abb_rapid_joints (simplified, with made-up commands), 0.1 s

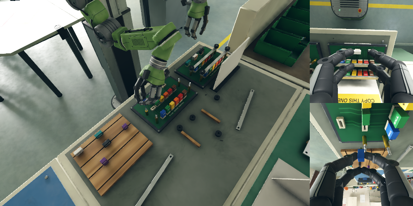R joints -9 3 18 89 83 146 117, 479 -282 965, 0 -58 -81, 100 -1 0, 9, tips 18 -12 146, 18 12 146, -18 6 143, -18 -6 143. L joints -8 -37 79 72 63 -151 -19, 408 150 1013, 0 0 -100, 0 100 0, 32, tips 18 24 147, 18 -24 147, -18 -24 147, -18 24 147. Torso joints 822. Base. Camera 799 -498 1492, -43 37 -82, 72 69 -7
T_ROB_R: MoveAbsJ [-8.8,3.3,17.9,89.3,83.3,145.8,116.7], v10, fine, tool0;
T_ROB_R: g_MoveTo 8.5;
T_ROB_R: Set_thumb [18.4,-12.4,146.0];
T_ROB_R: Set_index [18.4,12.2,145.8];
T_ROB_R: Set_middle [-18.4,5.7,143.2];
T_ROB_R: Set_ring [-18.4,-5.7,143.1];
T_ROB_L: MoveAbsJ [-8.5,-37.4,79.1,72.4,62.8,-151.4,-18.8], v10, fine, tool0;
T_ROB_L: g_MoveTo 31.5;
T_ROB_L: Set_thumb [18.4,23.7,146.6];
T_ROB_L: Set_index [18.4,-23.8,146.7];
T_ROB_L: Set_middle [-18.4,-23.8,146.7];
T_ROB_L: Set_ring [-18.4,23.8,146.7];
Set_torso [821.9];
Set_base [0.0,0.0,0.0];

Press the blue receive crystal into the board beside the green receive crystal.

T_ROB_R: MoveAbsJ [-11.7,7.3,13.3,85.7,87.4,142.3,124.8], v300, fine, tool0;
T_ROB_R: g_MoveTo 0.0;
T_ROB_R: Set_thumb [18.4,-4.4,142.0];
T_ROB_R: Set_index [18.4,0.2,140.8];
T_ROB_R: Set_middle [-18.4,1.7,141.2];
T_ROB_R: Set_ring [-18.4,-1.7,141.1];
T_ROB_L: MoveAbsJ [-8.5,-37.5,79.2,72.5,62.9,-151.4,-18.7], v10, fine, tool0;
T_ROB_L: g_MoveTo 30.9;
T_ROB_L: Set_thumb [18.4,24.4,146.1];
T_ROB_L: Set_index [18.4,-23.7,146.2];
T_ROB_L: Set_middle [-18.4,-23.7,146.2];
T_ROB_L: Set_ring [-18.4,23.7,146.2];
Set_base [0.1,0.0,0.0];
